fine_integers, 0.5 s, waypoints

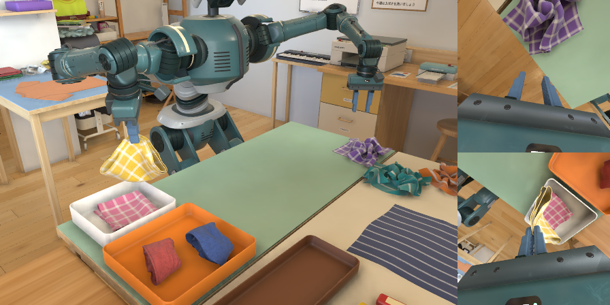R 285 -522 214, -20 20 -96, 69 -66 -28, 4. L 468 295 119, -1 0 -100, -77 -63 1, 35. Base. Camera 1028 -982 565, -62 66 -42, 73 69 -1
28482,-52244,21365,-26437,-11260,1599,399,46789,29459,11855,28327,-13426,-67,3457,0,0,0

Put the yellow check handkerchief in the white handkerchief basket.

26782,-55805,20556,-26445,-11266,1620,283,46795,29462,11897,28324,-13424,-60,3457,12,-7,0
